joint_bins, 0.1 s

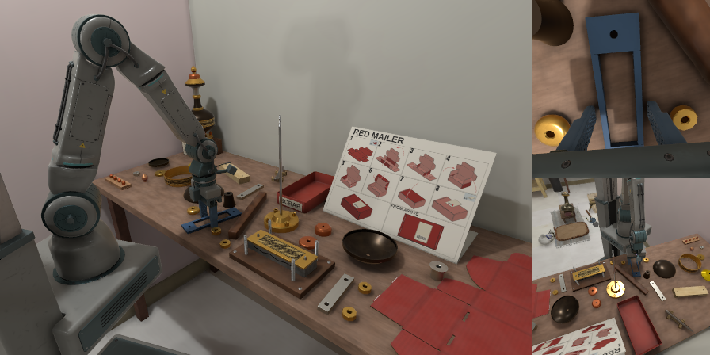R joints 49 15 13 136 -7 30 8, 325 -202 12, -1 1 -100, -62 -79 0, 62. Torso joints 375. Base. Camera -451 -653 528, 87 29 -40, 31 -95 -3

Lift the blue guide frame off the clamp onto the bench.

129 123 129 126 131 135 125 143 128 128 128 128
